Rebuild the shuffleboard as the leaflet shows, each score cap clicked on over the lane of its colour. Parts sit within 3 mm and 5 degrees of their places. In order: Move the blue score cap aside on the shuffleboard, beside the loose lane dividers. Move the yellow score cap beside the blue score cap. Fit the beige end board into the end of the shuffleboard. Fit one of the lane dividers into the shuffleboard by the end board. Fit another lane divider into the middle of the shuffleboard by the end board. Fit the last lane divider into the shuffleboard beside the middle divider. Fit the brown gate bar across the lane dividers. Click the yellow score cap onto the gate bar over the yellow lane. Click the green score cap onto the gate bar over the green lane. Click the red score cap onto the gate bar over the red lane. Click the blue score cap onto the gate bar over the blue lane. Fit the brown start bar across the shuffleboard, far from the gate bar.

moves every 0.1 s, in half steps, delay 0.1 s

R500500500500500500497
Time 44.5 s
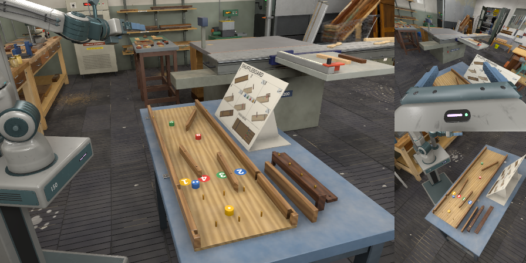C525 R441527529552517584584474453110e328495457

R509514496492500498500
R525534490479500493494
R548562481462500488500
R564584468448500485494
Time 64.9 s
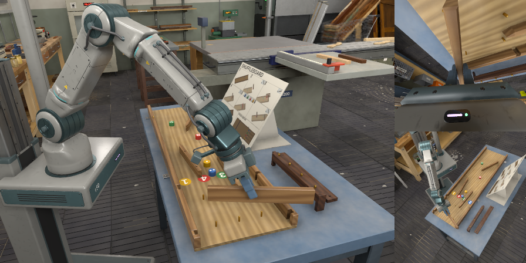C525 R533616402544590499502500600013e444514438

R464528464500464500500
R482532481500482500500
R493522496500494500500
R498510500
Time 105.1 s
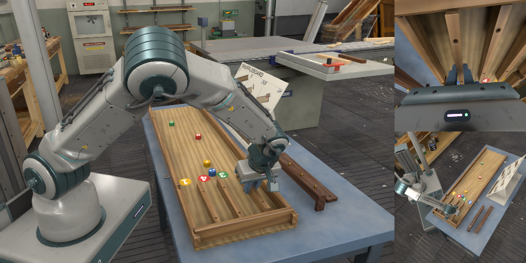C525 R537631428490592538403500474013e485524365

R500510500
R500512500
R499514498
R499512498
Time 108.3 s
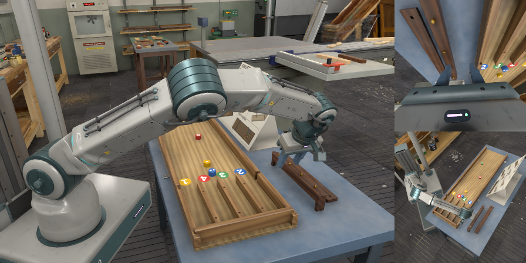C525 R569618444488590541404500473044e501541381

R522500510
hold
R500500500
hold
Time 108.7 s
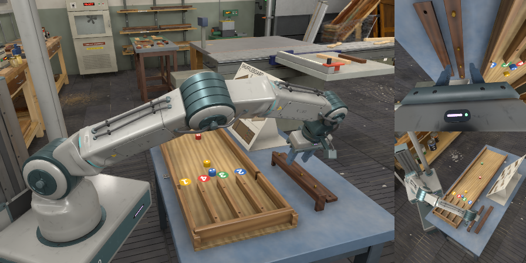C525 R575619447488590541404500473044e505547386

hold
hold
R500512502
R499528504
R499548504
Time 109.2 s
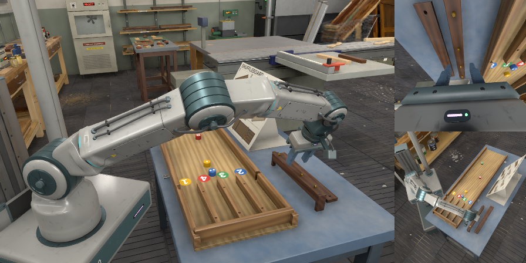C525 R575619447488590542404500473044e505547386

R499556504
R500550502
R500536500500500498500
R499518498
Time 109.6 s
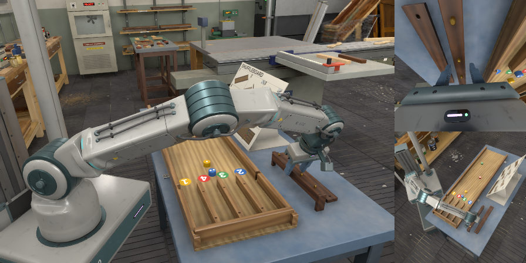C525 R575629448488590542404500473044e507552386

R499506498
R500500500
R500500500500500500460
R500500500500500500460
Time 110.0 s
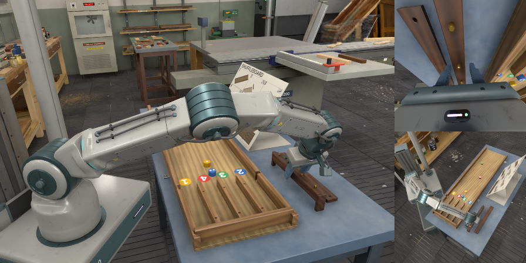C525 R575632448489590542404501473044e507552386

R500498500500500500461
hold
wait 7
R500482498
R499466496500502500500
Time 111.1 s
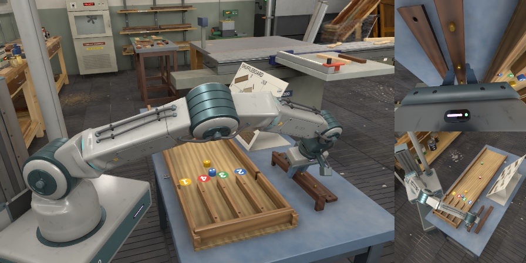C525 R575632448489590542404501473023e507552386

R499442487500510500500
R498430475500520500500
R500430451500542500500
R500446426500562500500
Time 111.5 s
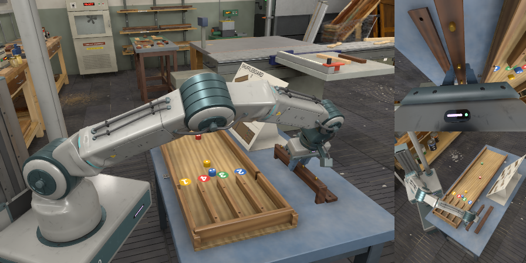C525 R575622446492590542402501479023e504545384

R500462409502574500500
R498470407500576500500
R496476406500576502500
R496476406500576502500
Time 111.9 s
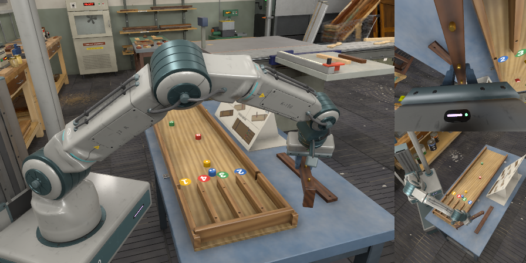C525 R575613429513590542404501527023e492529374

R497478403500576500500
R497476403500576500500
R496476402500576500500
R496476402500576502500
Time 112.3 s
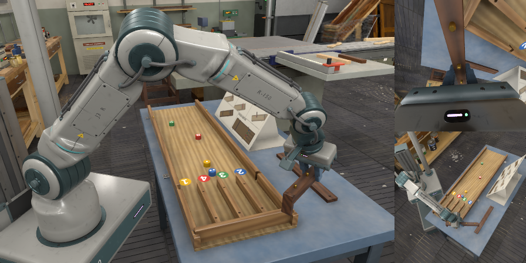C525 R574609410532590530432500573023e479516375

R496478402498574501500
R495480406498572500500
R494490416500566500500
R492504432500554500500
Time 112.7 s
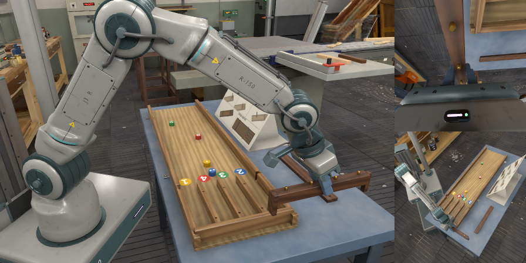C525 R573604390543590509478500598023e472509382

R496520458500534502500
R499526481500516500500
R500518494
hold
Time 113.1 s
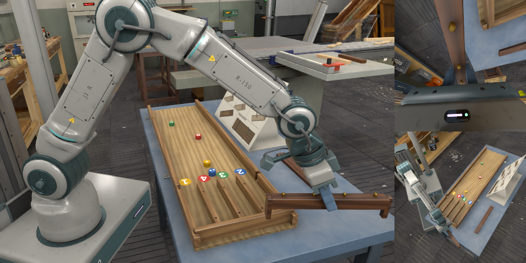C525 R573607380543590498505500600023e472508386

hold
hold
hold
hold
B497500503
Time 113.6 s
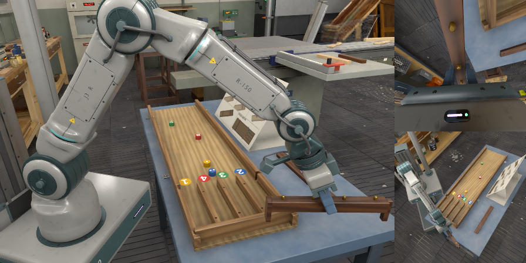C525 R572608380544590498505499600023e473509385

B487500511
B472499524
R495496505498500500500 B458499537
B447498545
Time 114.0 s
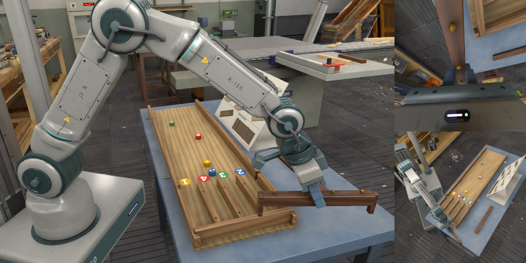C525 R567608389543590500501499600023e468509389

B439497550
B435497555
R498496501 B436497554
R500498500 B440497550
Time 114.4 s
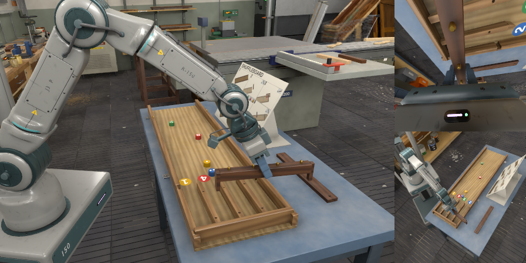C525 R541608419543590506486500599023e446509404

B448498543
B459499534
B473499522
R505502497 B487500511
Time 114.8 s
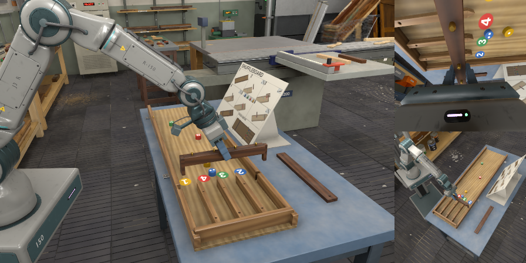C525 R518608440543590511475500597023e423509415

R503502497
hold
R500500498
hold
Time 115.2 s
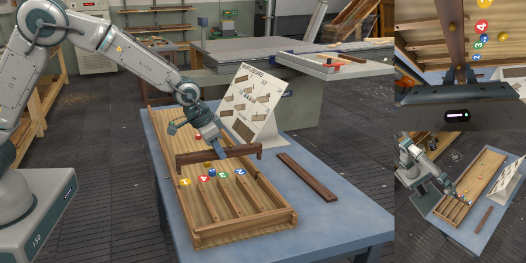C525 R517608441542590511474500597023e420509416

hold
hold
R500510500 B500500500
R500522502
R499536504
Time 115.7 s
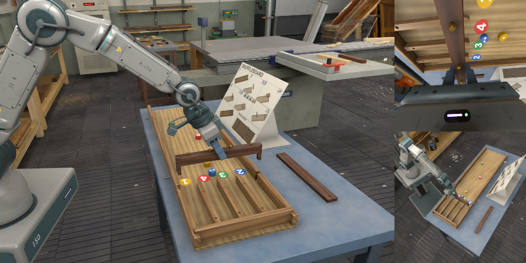C525 R517609441542590511474500597023e420509416

R499542504
R499536504
R500526502
R500512500
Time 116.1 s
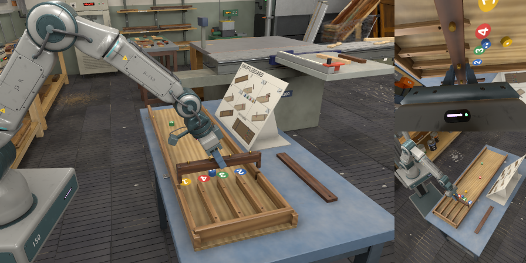C525 R517617442542590511474500597023e424512418

R498504500
hold
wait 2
R500500500500500498500
R500502500501500494500
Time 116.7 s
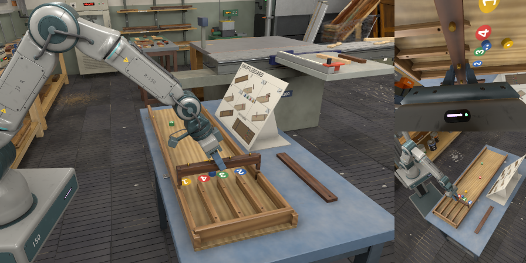C525 R517618442542590511474500597023e425512418

R500506500501500494500
R500508500
R500508500
R498510500
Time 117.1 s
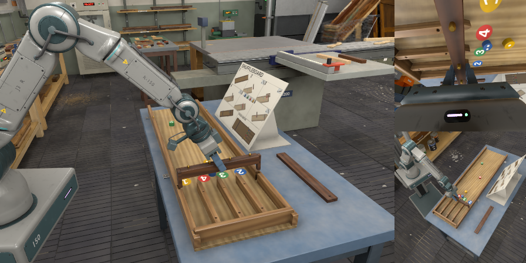C525 R517620442545589512474500597023e425512418

R496508499
R494506499
R496506499500500502500
R498506500499500504500
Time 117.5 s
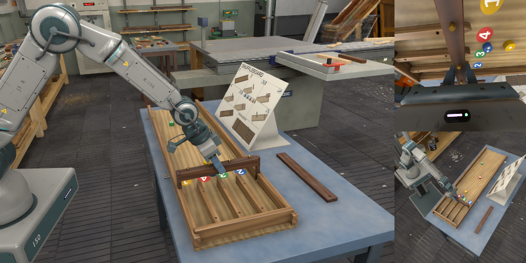C525 R516621442545589512474500597023e425513418

R498510500499500506500
R498510500
R498510500
R500510500500500502500
